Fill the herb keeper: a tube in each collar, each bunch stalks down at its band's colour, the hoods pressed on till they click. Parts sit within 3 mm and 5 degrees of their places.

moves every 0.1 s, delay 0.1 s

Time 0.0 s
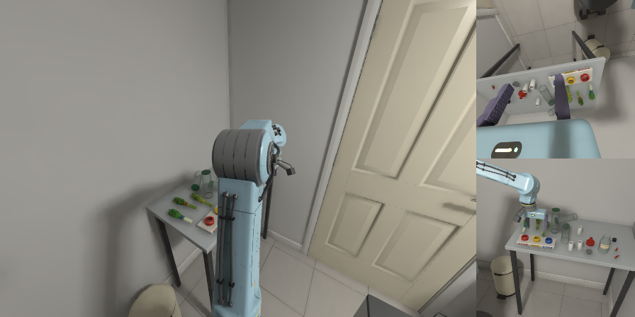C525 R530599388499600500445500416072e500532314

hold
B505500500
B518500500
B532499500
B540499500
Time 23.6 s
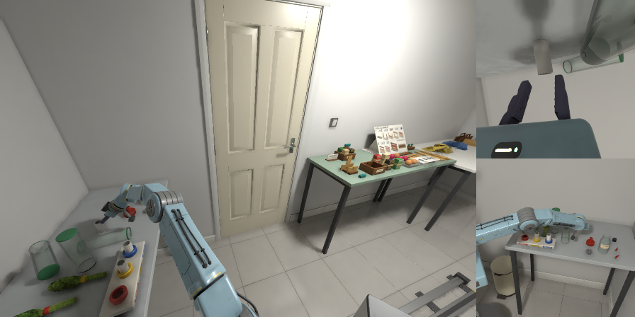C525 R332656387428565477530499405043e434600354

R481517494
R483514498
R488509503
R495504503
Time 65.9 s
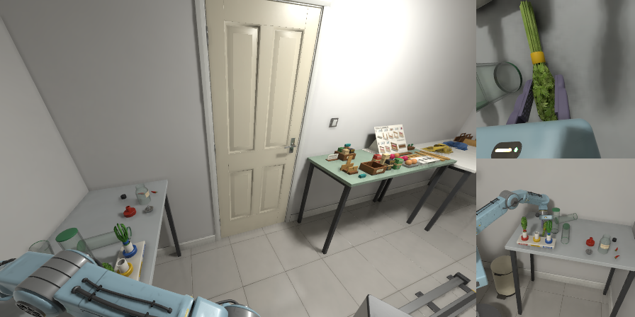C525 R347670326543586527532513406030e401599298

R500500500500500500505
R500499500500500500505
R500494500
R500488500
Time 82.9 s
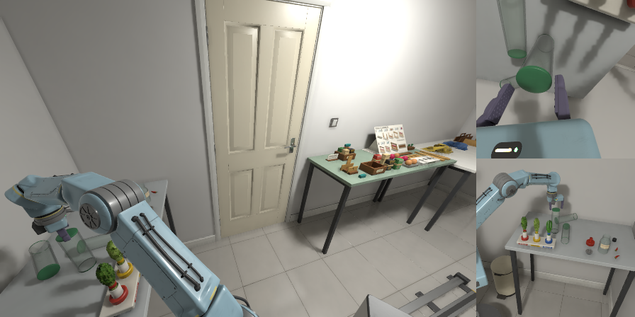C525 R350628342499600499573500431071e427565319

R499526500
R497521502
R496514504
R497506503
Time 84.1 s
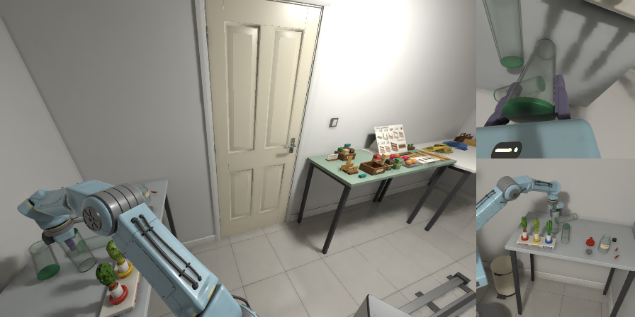C525 R349638343499600499572500431056e425569321

hold
hold
R500485499
R502470498500502500500
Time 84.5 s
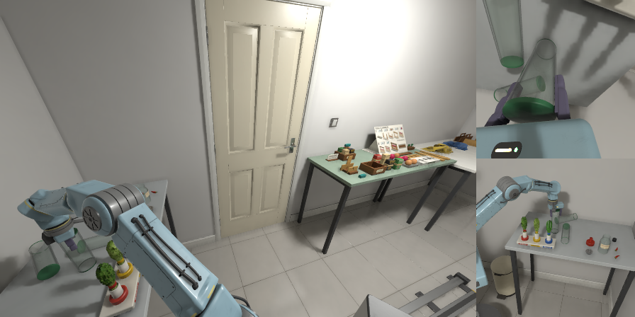C525 R349638343500600499572500431056e425569321

R510458491500508500500
R518455485500513500500
R524455479500517500500
R528458476500519499500
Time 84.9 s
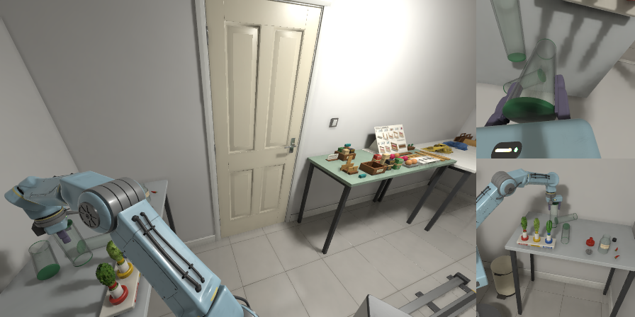C525 R352623340499600499565500424056e430561316

R531460476500517499500
R534462475499515500500
R537463475499515500500
R537465476500514500500
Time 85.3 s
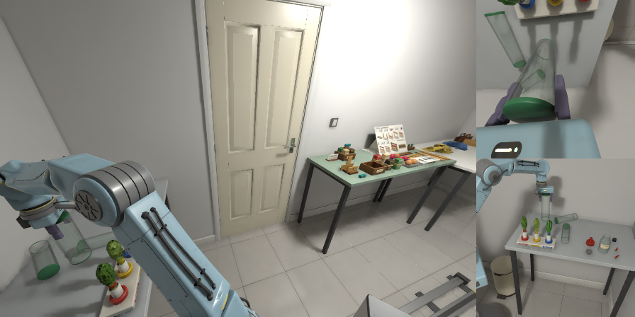C525 R368603328499600499540499408056e448542305

R538466476500515499500
R542468476500516499500
R542473479500516500500
R541479482500516500500
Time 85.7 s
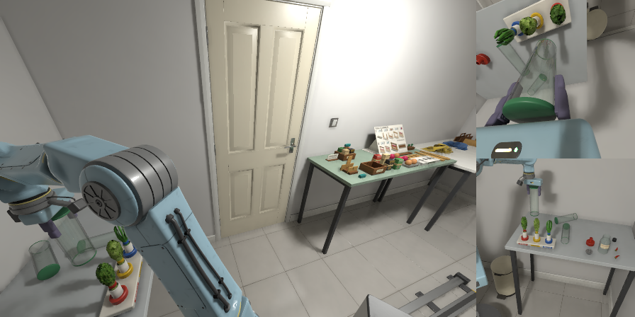C525 R385589317499600499518499402056e466532294

R533489486500513499500
R522499491500508499500
R510502496500504499500
hold
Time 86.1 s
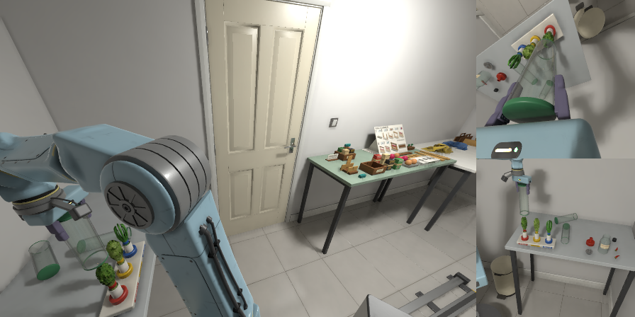C525 R397585312500600499502499400056e475529289

R500501500
hold
hold
hold
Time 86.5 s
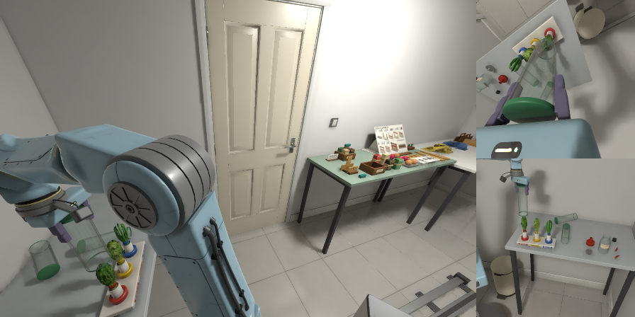C525 R397586312500600499501499400056e475529289

hold
R500510500
R500521500
R500531500
R500538500
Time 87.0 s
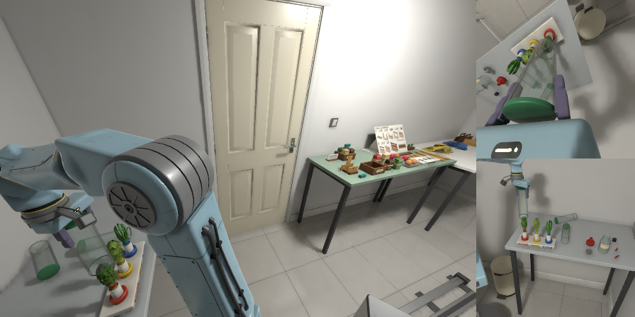C525 R397594312500600499501499400056e474529289

R500546500
R500550500
R500549500
R500544500
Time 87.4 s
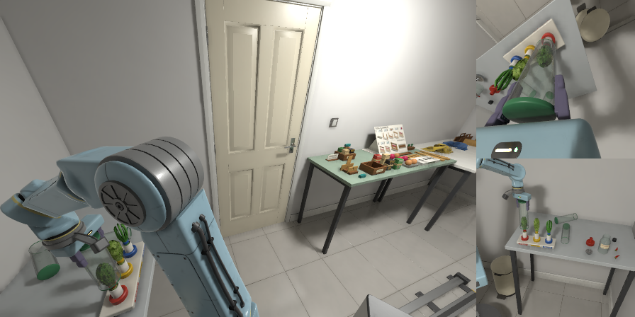C525 R397615312500600499501499400056e469531292

R500533500
R500522499
R500512500
R500504500
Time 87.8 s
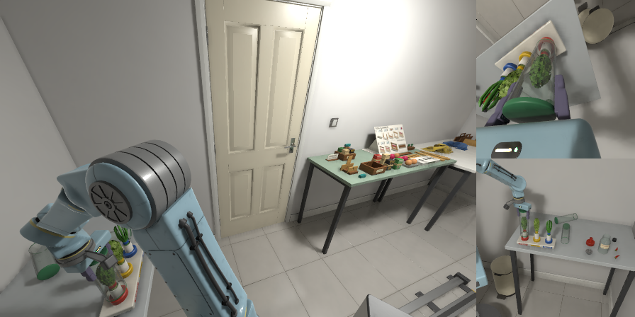C525 R397626312500600499501499400056e465533294

hold
hold
R500500500
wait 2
R500502500
R501505500
R501509500
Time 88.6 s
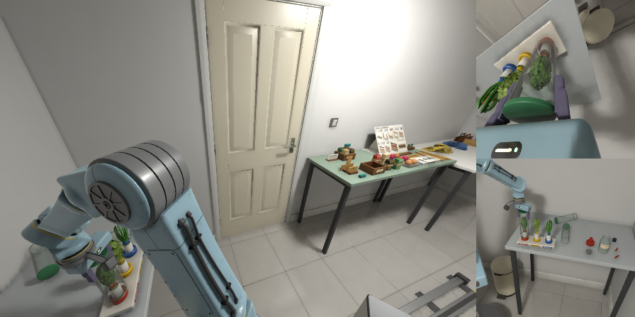C525 R397626312500600500501500400056e465533294

R500511500
R500513500
R500514500499500500500
R500514500498500500500
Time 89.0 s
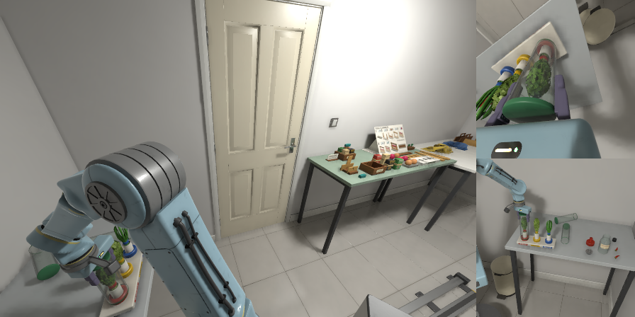C525 R398632312500600499501499400056e462534296

R500514499497500500500
R500516499
R500518499
R500519499
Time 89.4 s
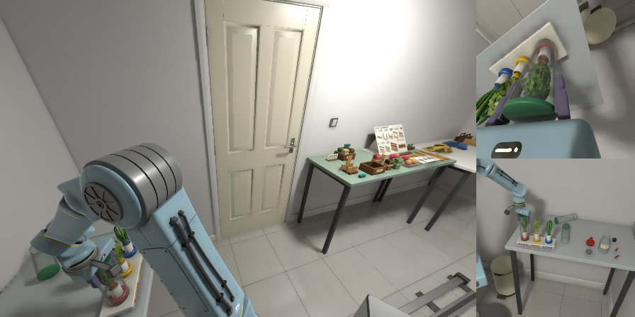C525 R397633312500600500501500400056e460534296

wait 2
R500511500498500499500
R500504500499500499500
R500500500
R500498500
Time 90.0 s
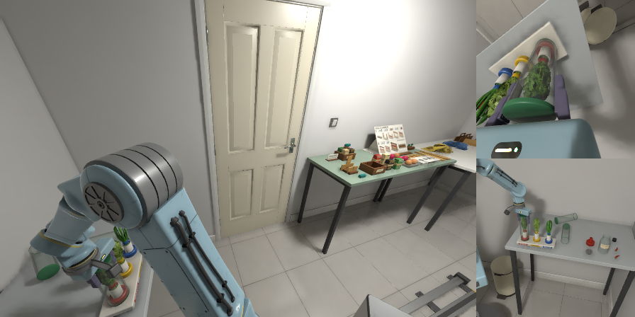C525 R397633312499600500501500400056e462534296

R500497500500500499500
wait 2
R501499500
R501501499
R500501499
